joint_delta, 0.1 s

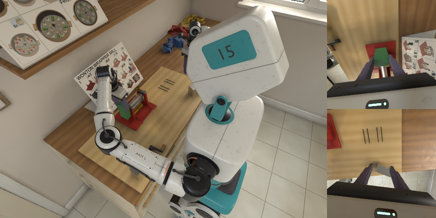R joints -40 100 59 107 -76 105 -138, 370 -431 1050, 0 0 -100, -26 -97 0, 63. L joints 97 9 -82 59 -82 93 -39, 557 10 1021, 0 -18 -98, 100 -1 0, 53. Torso joints 352. Base. Camera 33 453 1773, 33 -55 -77, -86 -51 0

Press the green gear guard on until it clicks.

L483506493515491483505491
